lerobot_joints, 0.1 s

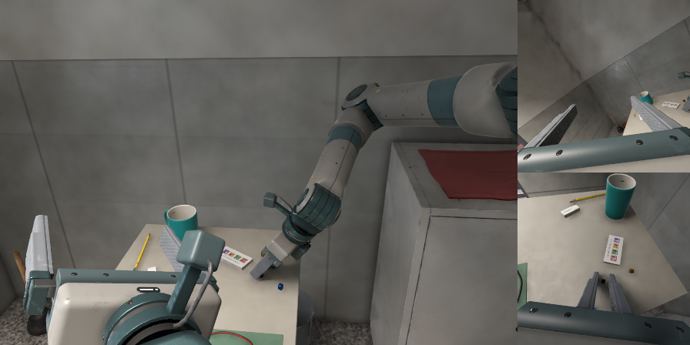R joints 60 61 -97 129 23 -82 -74, 523 -362 23, 50 -24 -83, -43 -90 0, 24. L joints 37 29 -28 126 -128 48 -19, 635 23 386, 60 -80 -7, -75 -52 -42, 128. Torso joints 754. Camera 411 365 641, 13 -89 -44, -99 -13 -3
{"right_j1.pos": 60.1, "right_j2.pos": 61.0, "right_j3.pos": -97.4, "right_j4.pos": 128.7, "right_j5.pos": 22.6, "right_j6.pos": -81.6, "right_j7.pos": -73.7, "right_grip.pos": 19, "left_j1.pos": 37.5, "left_j2.pos": 29.1, "left_j3.pos": -28.3, "left_j4.pos": 126.3, "left_j5.pos": -127.7, "left_j6.pos": 48.3, "left_j7.pos": -18.7, "left_grip.pos": 100, "t1.pos": 754.4}

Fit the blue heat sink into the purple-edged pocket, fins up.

{"right_j1.pos": 60.3, "right_j2.pos": 61.0, "right_j3.pos": -97.3, "right_j4.pos": 128.9, "right_j5.pos": 22.8, "right_j6.pos": -81.8, "right_j7.pos": -73.8, "right_grip.pos": 19, "left_j1.pos": 37.5, "left_j2.pos": 29.1, "left_j3.pos": -28.3, "left_j4.pos": 126.3, "left_j5.pos": -127.7, "left_j6.pos": 48.3, "left_j7.pos": -18.7, "left_grip.pos": 100, "t1.pos": 754.4}
